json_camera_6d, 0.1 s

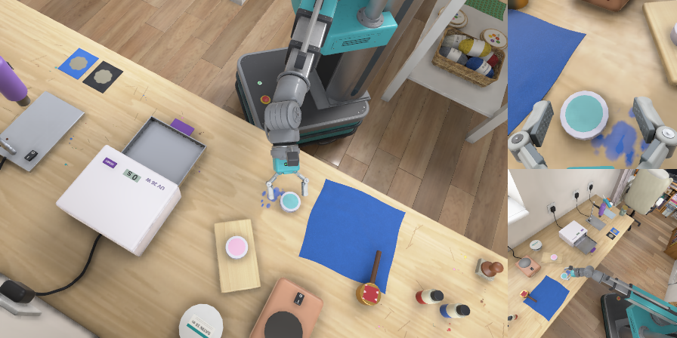R 83 69 842, 8 99 9, -99 9 -13, 70. Camera 827, 9 -40 -91
{"arm": {"position": [0.083, 0.069, 0.842], "rotation": [0.136, 0.081, -0.987, -0.988, 0.087, -0.129], "gripper": 0.070}}

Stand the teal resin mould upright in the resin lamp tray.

{"arm": {"position": [0.094, 0.061, 0.848], "rotation": [0.137, 0.087, -0.987, -0.987, 0.091, -0.129], "gripper": 0.070}}
